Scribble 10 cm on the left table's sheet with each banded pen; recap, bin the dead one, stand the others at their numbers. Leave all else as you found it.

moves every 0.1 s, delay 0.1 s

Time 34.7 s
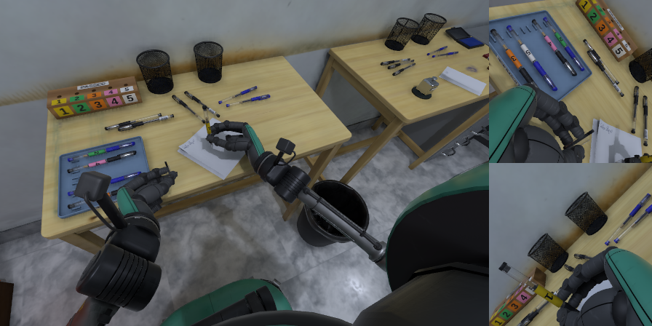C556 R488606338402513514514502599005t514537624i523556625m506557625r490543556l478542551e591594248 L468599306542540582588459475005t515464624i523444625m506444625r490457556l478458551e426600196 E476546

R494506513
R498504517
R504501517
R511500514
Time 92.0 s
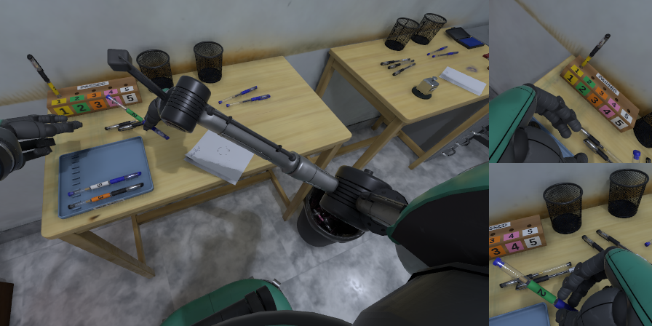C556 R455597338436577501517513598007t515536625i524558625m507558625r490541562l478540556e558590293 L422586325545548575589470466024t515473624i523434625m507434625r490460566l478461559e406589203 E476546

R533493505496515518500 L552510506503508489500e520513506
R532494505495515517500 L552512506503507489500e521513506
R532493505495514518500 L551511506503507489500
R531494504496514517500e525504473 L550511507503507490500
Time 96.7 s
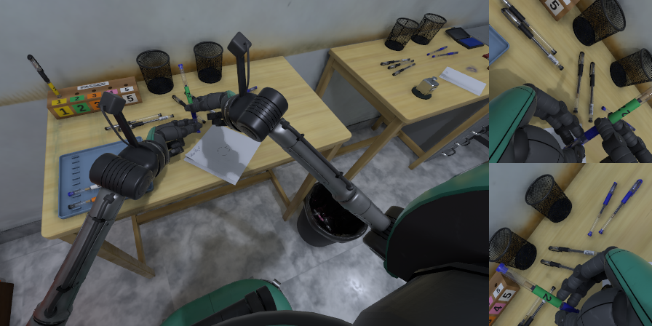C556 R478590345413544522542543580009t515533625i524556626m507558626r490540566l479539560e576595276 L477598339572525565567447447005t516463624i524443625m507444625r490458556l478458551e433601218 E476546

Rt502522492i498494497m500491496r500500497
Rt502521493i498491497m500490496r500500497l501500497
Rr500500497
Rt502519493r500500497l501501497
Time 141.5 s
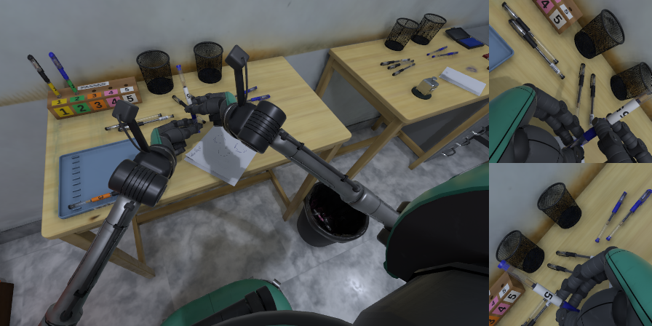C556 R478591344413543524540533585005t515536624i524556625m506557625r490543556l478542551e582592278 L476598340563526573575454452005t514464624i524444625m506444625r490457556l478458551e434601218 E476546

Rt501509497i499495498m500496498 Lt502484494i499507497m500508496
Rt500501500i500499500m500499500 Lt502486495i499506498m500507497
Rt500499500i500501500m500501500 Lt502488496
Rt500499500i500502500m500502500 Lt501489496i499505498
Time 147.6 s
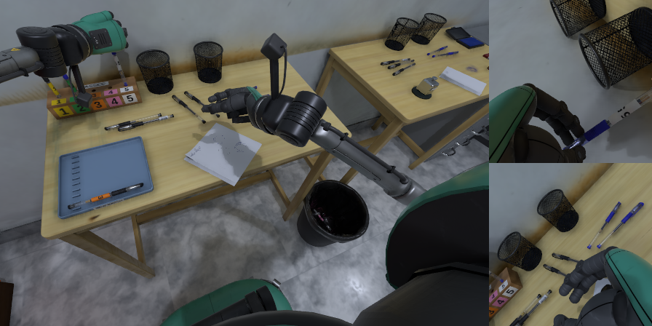C556 R489586341411543516533534588020t515529625i524564626m506564625r490541566l479539560e596583276 L417578394453526584412495452006t516464624i524443625m507444626r490457556l478458551e407541262 E476546

L500499500
hold
hold
hold
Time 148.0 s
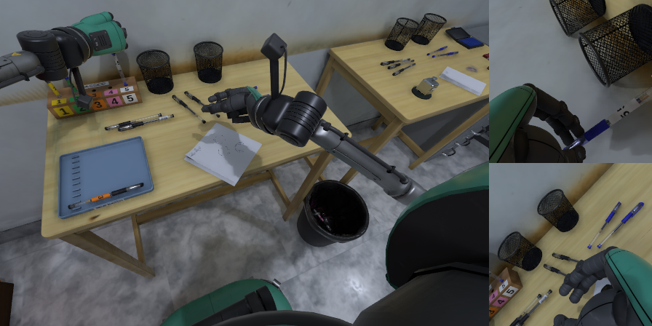C556 R489586341411543517533534588020t515529625i524564626m506564625r490541566l479539560e596583276 L417577393453524585412495452006t516464624i524443625m507444626r490457556l478458551e406542261 E476546

L506502491506500502500
L510503484513501505500t500491497i499505498m499505498
L510505479517501507500
L506506480518500507500
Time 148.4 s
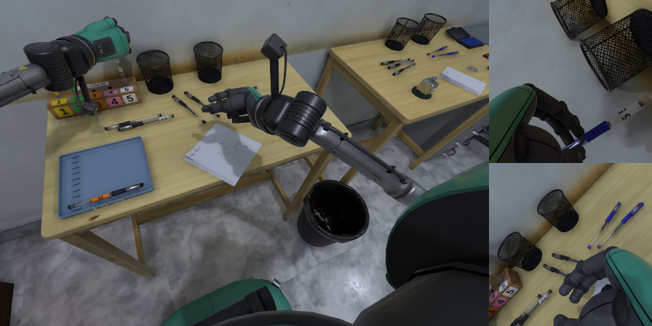C556 R489586341411543516533534588020t515529625i524564626m506564625r490541566l479539560e596583276 L420578391453516587412496453006t515465624i524444625m507444626r490457556l478458551e404552257 E476546

L500510486512498505500
L497513493
L499510498
L500511499
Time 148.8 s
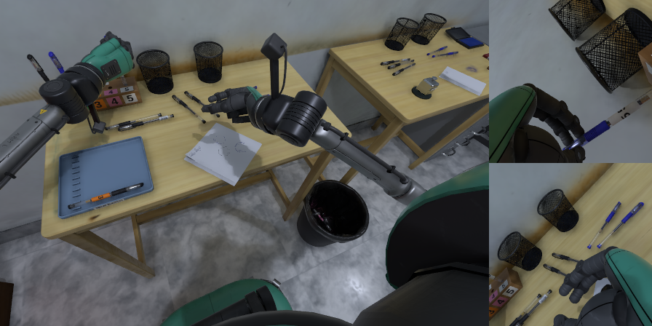C556 R489585341411543516533534588020t515529625i524564626m506564625r490541566l479539560e596583277 L421581385452499588413498452006t515465624i524444625m506444626r490457556l478458551e410573249 E476546

hold
hold
L500499500
hold
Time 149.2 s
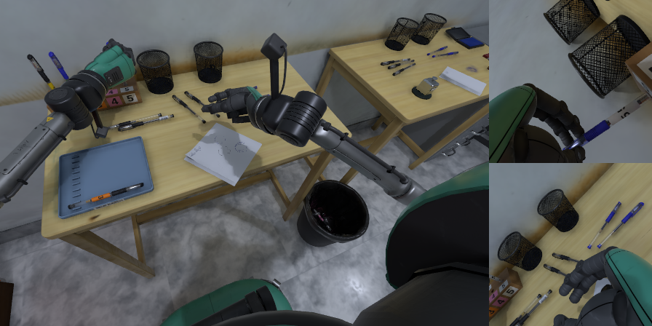C556 R489586341411543517533533588020t515529625i524564626m506564625r490541566l479539560e596583276 L421584385451498587413498451006t515465624i524444625m506444626r490457556l478458551e412576248 E476546

Rt500501500i500499500 Lt501493498i499503499m500503498
Rt500506499i500497499m500497499l500500499 Lt500497500i500501500m500501500
Rt500502500i500498500m500499500l500501500 Lt500501500i500499500m500499500
Ri500499500m500499500 Lt500501500i500499500m500499500
Lt500502500i500498500m500498500
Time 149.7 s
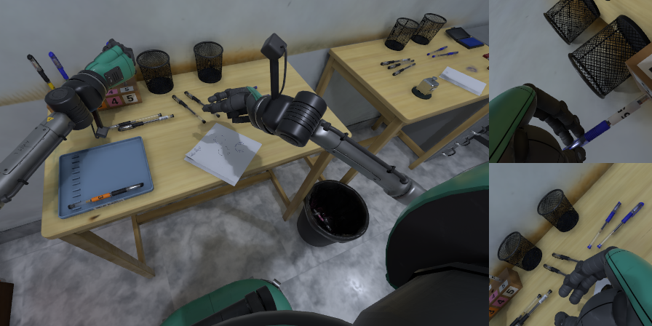C556 R489586341411543517533534588015t515532624i524562625m506562625r490540566l479539559e596583276 L421584385451498587413498451007t515466625i524443625m506443626r490457556l478458551e412576248 E476546

Lt500502500i500497500m500497500
Lt500505500i500494500m500493500r500501501l500501501
Rl500499500 Lt500506500i500493500m500492500r500501502
Lt500504500r500502506l501502505
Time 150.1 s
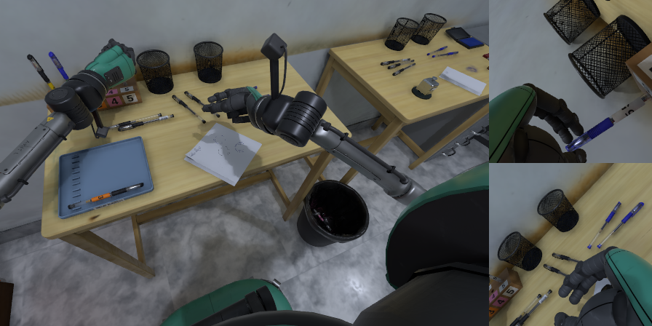C556 R489586341411543517533534588016t515531625i524562626m506562625r490541566l479540560e596583276 L421584385451498587413498451014t515469625i524439625m506439626r490457556l478459551e412576248 E476546

Lr500501504l501501504
Li499499500
Lr500502503l501501503
L501499498r500502503
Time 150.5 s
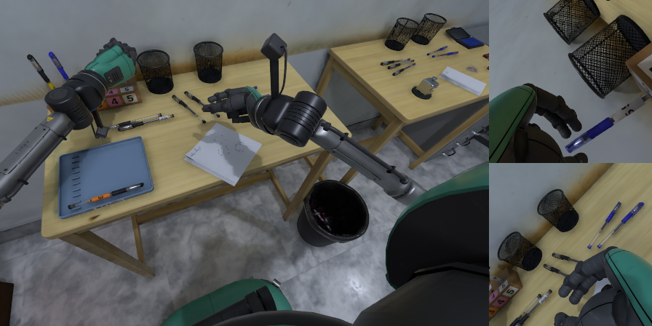C556 R489586341411543517533534588016t515531625i524562626m506562625r490540566l479539560e596583276 L421584385451498587413498451024t515473625i524434625m506434626r490459561l478460555e412576248 E476546

L505496490500500499500r500501503
L508492480500499496500l500500502
L507488470501496487500r500499502
R499500498500499499500 L504485466502492477500e486509473
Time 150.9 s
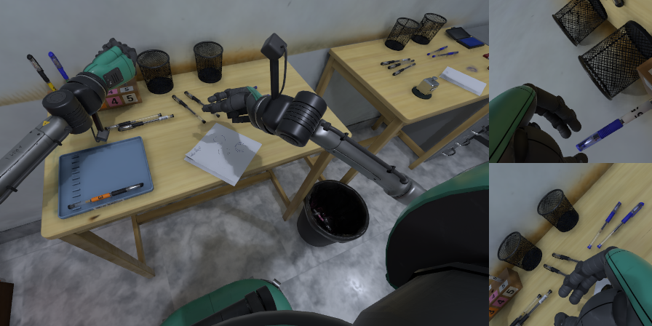C556 R489586341411543516533534588016t515531625i524562626m506562625r490540566l479539560e596583276 L423582379450500587413502450024t515473625i523434625m506434626r490461564l479461559e408575245 E476546

R493501494502496495500 L494486467502490471500e492513473
R485501489503492490500 L483488471502489469500e498516473
R475502484505488484500 L476491473502489468500
R469503480506485480500 L474492474502489468500
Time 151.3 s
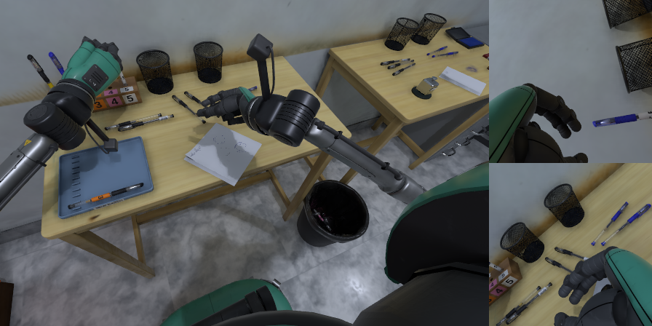C556 R485586338415551511529528592016t515531625i524562626m506562625r490540566l479539560e595583279 L419577366443520580429536440024t515473625i523434625m506434626r490460566l479461559e404580234 E476546

R467504478507483478500 L473493474502489468500
R466504477507483478500 L472492474502489469500
R466504477507483478500 L472492474502489469500
R466503477507483478500 L472492474502489469500
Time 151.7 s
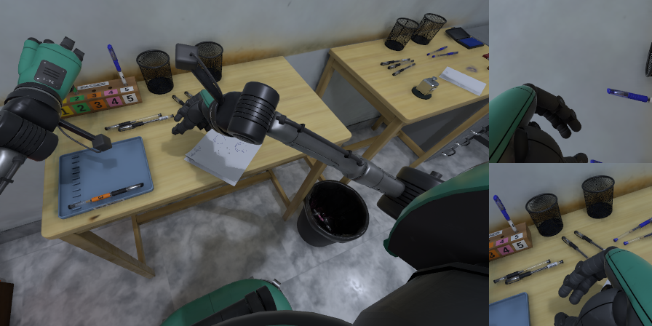C556 R472589328433574499512512599016t515531625i524562626m506562625r490540566l479539560e581584291 L409575355446543572461564433024t515473625i523434625m506434626r490460566l479461559e405585224 E476546

R466504476507483478500 L472493474502488468500
R465505476506483478500e450492523 L473494475502488468500e502506484
R465507477506484479500e449489519 L474495476502488469500
R466509478506484480500e450489514 L475496477503488470500
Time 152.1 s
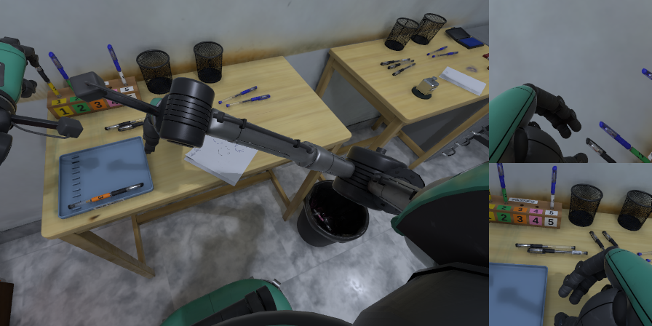C556 R459592318461592494489502599016t515531625i524562626m506562625r490540566l479539560e561583301 L398573344460563567504574433024t515473625i523434625m506434626r490460566l479461559e406588216 E476546

R466514478506485481500e453490508 L476498478504487470500
R466520480506486482500 L478499479504486470500
R466529482505488484500 L479500480505485470500
R468536485504490486500 L480502481505485471500
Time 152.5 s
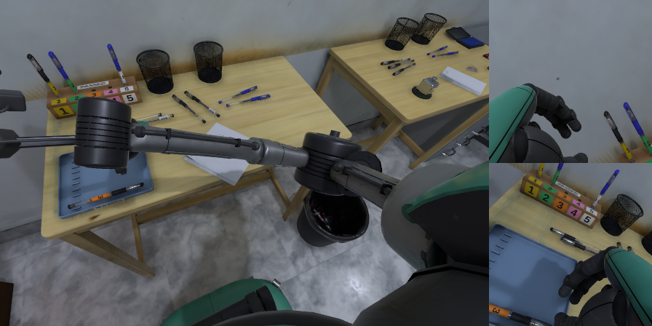C556 R446599310489599497469499595016t515531625i524562626m506562625r490540566l479539560e541578304 L390573334478572565547567442024t515473625i523434625m506434626r490460566l479461559e409591212 E476546

R477534490503493491500 L481504483505485471500
R488526495501496496500 L482503484505485472500
R497515498 L484504483505484472500
L484505483505484472500
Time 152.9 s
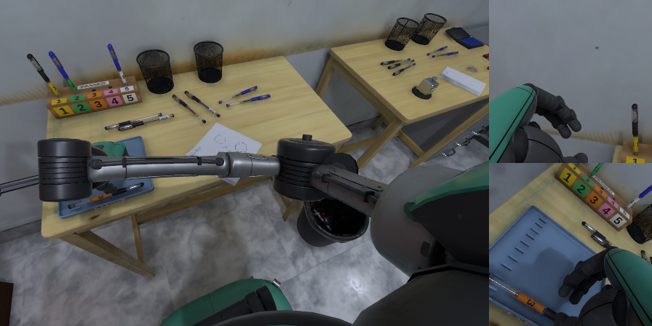C556 R438611306501600499460501592016t515531625i524562626m506562625r490540566l479539560e531578301 L382574327494573569581544461024t515473625i523434625m506434626r490460566l479461559e418596213 E476546

L483505483505484472500e516505510
L484504485505485474500e513503511
L487503488504488479500
L491503491503491485500
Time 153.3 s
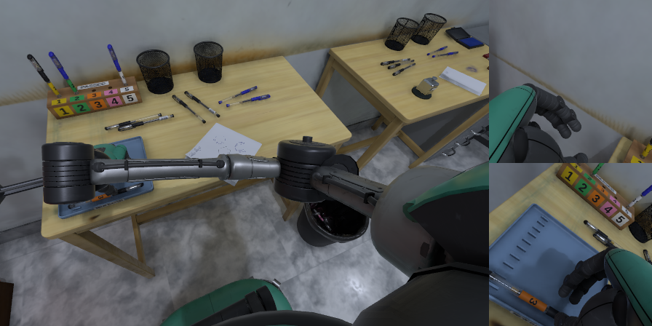C556 R438612306501600499460501592016t515531625i524562626m506562625r490540566l479539560e531579301 L376576321506566575598510483024t515473625i523434625m506434626r490460566l479461559e425599217 E476546

L495501495501495492500
R500500500 L499500498
hold
L500500500500500500500
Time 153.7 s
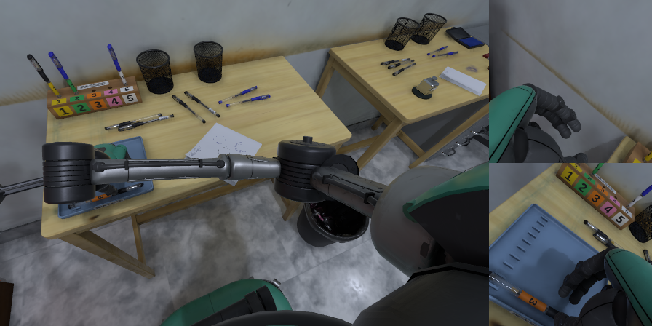C556 R438612306500600499460501592016t515531625i524562626m506562625r490540566l479539560e531579301 L375577319508564576599500489024t515473625i523434625m506434626r490460566l479461559e427599219 E476546

R500500500
R502505501500497500500
R503511502500495500500
R501512502500495501500
R498508501500496501500
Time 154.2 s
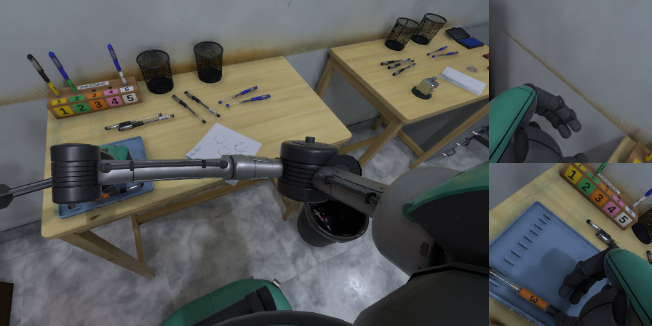C556 R439614307501600499457501590016t515531625i524562626m506562625r490540566l479539560e533579301 L375577319508564576599500490024t515473625i523434625m506434626r490460566l479461559e427599219 E476546

R497506500e500498502
R497506500500499500500
R499504501501499500500
R500503500
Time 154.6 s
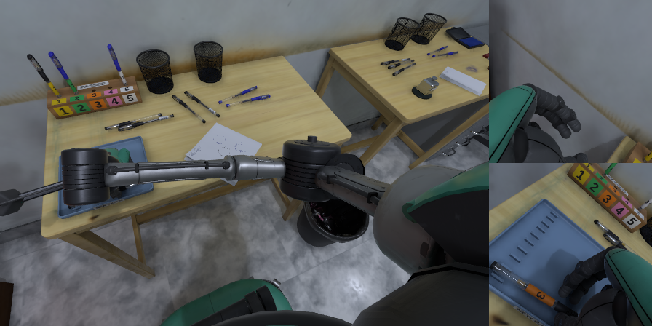C556 R438617307500600499454501589017t514531625i524562626m506562625r490540566l479539560e533579302 L375577319508564576599500490024t515473625i523434625m506434626r490460566l479461559e427599219 E476546

hold
Rt501501500
Rt501504500i500497500m500497500
Rt501506500i500495500m500495500
Ri500494500m500495500
